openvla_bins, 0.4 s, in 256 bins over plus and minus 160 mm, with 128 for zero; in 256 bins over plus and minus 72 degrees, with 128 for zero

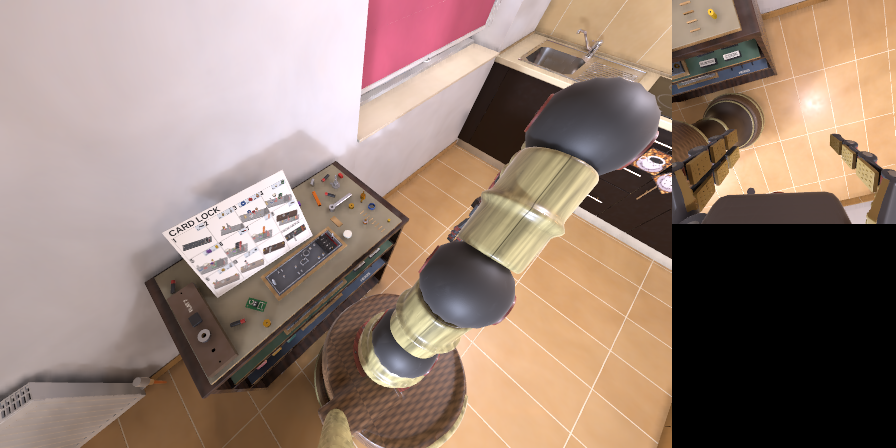R 470 37 902, 0 54 84, 87 -41 26, 132. Base. Camera 924, 0 -54 -84

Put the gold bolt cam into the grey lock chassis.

128 133 136 128 128 128 255 128 128 128
